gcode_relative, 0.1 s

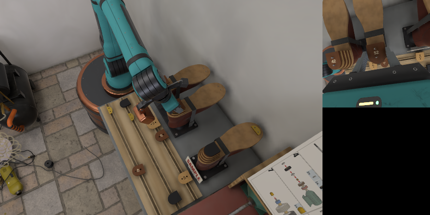R 662 -35 970, 8 45 -89, 99 -17 1, 51. Camera 982 -348 1707, -40 31 -86, 61 79 0

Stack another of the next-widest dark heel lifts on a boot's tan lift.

G91 G1 X0.1 Y0.1 Z-2.0 A0.0 B0.0 C0.0 S42.0
